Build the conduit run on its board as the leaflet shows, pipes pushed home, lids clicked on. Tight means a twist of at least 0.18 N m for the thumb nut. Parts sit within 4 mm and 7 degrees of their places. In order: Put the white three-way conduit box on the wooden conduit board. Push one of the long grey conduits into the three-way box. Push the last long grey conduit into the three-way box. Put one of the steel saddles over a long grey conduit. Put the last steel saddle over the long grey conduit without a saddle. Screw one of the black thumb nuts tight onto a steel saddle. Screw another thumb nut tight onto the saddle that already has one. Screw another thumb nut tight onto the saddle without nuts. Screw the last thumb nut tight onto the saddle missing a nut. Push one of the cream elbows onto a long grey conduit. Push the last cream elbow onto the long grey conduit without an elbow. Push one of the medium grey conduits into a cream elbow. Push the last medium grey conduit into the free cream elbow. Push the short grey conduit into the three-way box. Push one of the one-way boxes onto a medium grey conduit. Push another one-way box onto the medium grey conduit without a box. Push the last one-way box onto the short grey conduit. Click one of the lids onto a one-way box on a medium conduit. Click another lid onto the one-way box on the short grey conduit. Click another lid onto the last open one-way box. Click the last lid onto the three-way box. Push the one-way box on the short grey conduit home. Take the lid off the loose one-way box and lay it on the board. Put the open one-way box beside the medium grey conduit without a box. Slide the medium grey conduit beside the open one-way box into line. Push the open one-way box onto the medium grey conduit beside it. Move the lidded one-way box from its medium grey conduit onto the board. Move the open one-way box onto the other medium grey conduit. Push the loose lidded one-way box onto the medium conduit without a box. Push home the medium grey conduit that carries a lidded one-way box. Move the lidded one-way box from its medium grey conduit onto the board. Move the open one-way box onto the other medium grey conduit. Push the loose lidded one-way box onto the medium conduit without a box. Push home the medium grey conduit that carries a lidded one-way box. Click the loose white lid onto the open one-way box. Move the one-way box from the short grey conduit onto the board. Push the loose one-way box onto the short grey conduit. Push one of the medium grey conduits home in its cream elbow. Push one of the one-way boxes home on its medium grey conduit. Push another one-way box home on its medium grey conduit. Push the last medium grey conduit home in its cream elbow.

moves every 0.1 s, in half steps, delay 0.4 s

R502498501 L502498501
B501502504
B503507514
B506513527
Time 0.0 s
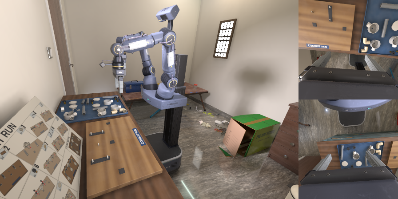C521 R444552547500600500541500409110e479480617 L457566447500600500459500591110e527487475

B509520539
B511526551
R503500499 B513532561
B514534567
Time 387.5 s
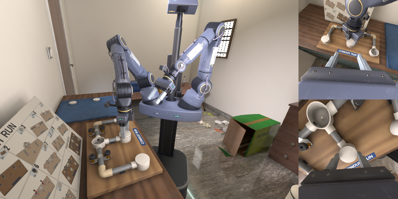C521 R474609395500600501510499599058e455502454 L507568413442572461443499582059e594477466

hold
hold
R500510504500500500500
R501502503500500500510
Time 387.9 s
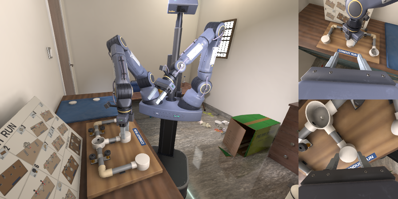C521 R474609395500600500510500599058e455502454 L507568413442572461443499582059e594477466

R501500503
hold
hold
R501494503500500500505
R498472508
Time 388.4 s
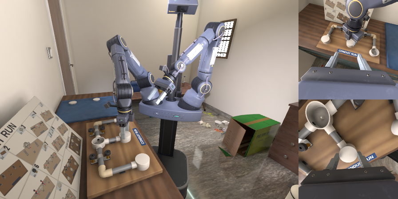C521 R474609395500600500511500599058e455502454 L507568412442572461443499582059e594477466

R491452516499502502500
R475454541499508502500
R458470566500514500500
R446486582500518500500
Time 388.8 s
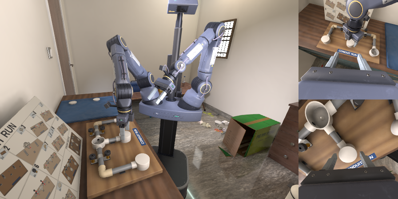C521 R474607396500600500510500599073e455501455 L507568412442572461443499582059e594477466

R442494589500520500500
R441496593500520500500
R441496593500520500500
R441498593500520500500
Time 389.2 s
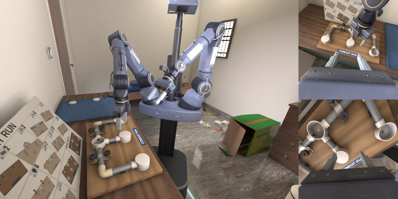C521 R464600411500600500521500598073e454494469 L507568413442572461443499582059e594477466

R440496595502520501500
R441496593503520499500
R440496590500520500500
R440496590500520500500
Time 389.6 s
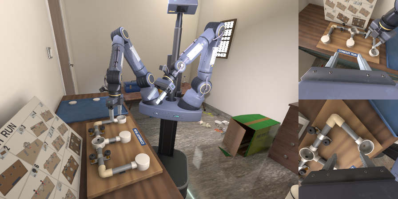C521 R453600428500600499534501594073e455488486 L507568413442572461443499582059e594477466

R441496591500518500500
R440496595502520501500
R441496596502520501500
R440496595500520500500
